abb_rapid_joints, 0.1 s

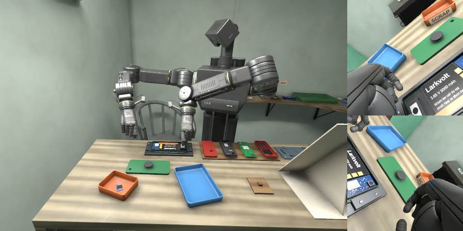R joints 111 75 -112 108 100 -49 -9, 505 -302 63, 0 1 -100, 78 63 0, 6, tips 15 26 90, 15 52 92, 6 37 62, -8 34 55, -18 33 50. L joints 114 -6 -111 102 -103 82 -50, 440 -108 43, 1 -6 -100, -94 -34 1, 26, tips 13 -13 90, 13 -66 92, 5 -37 62, -9 -34 55, -18 -33 50. Torso joints 670. Base. Camera 1083 74 441, -87 -30 -38, -34 94 2
T_ROB_R: MoveAbsJ [110.8,75.2,-112.4,108.2,99.8,-49.3,-9.2], vmax, fine, tool0;
T_ROB_R: g_MoveTo 5.8;
T_ROB_R: Set_thumb [15.0,26.2,90.3];
T_ROB_R: Set_index [15.2,52.3,91.9];
T_ROB_R: Set_middle [5.5,36.9,62.2];
T_ROB_R: Set_ring [-8.1,33.6,55.5];
T_ROB_R: Set_little [-17.7,32.7,50.0];
T_ROB_L: MoveAbsJ [113.6,-6.1,-111.4,101.8,-103.3,81.5,-49.7], vmax, fine, tool0;
T_ROB_L: g_MoveTo 26.3;
T_ROB_L: Set_thumb [13.2,-12.7,90.5];
T_ROB_L: Set_index [13.4,-66.4,91.5];
T_ROB_L: Set_middle [5.3,-36.8,62.3];
T_ROB_L: Set_ring [-8.5,-33.6,54.7];
T_ROB_L: Set_little [-18.3,-33.0,49.5];
Set_torso [670.2];
Set_base [0.0,0.0,0.0];

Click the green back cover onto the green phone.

T_ROB_R: MoveAbsJ [110.7,75.1,-112.4,108.1,99.8,-49.2,-9.2], vmax, fine, tool0;
T_ROB_R: g_MoveTo 5.9;
T_ROB_R: Set_thumb [15.0,26.3,90.3];
T_ROB_R: Set_index [15.2,51.5,92.0];
T_ROB_R: Set_middle [5.5,36.8,61.4];
T_ROB_R: Set_ring [-8.1,34.4,55.1];
T_ROB_R: Set_little [-17.5,32.6,49.7];
T_ROB_L: MoveAbsJ [112.7,-5.0,-109.5,96.1,-105.2,78.1,-63.6], vmax, fine, tool0;
T_ROB_L: Set_thumb [13.2,-12.0,90.8];
T_ROB_L: Set_index [14.1,-66.3,91.4];
T_ROB_L: Set_middle [5.3,-36.6,61.7];
T_ROB_L: Set_ring [-8.5,-34.1,55.0];
T_ROB_L: Set_little [-18.0,-32.8,49.0];
Set_base [0.0,-0.1,0.0];
